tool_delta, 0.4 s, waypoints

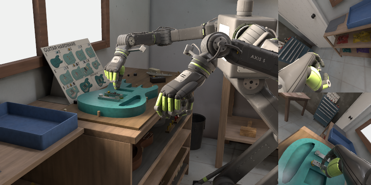R -96 388 1363, -1 100 -4, -46 -3 -89, 0, tips 15 36 123, 16 56 125, 7 45 62, -10 43 56, -22 42 51. L 98 311 780, 0 100 0, 92 0 38, 11, tips 17 -28 106, 17 -65 108, 7 -44 74, -10 -40 66, -21 -39 59. Base. Camera 496, 0 29 96, 100 -1 0

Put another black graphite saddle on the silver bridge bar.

R501504510499499499501t501512496i501489496m500500500r500500500l501499501 L501501499500500500500t500500500i500500500m500500500l499500500 B500500500
